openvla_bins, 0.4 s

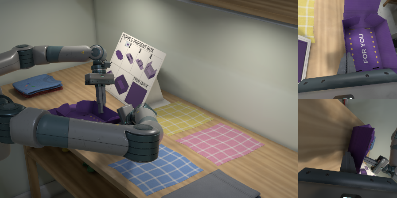R -140 126 1967, -48 26 83, -37 -93 8, 0. L -207 53 2141, 9 99 -9, -77 1 -64, 2. Base. Camera 1754, -3 -91 -41

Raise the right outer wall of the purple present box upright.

120 120 130 120 131 123 0 128 128 127 132 131 122 0 128 128 128
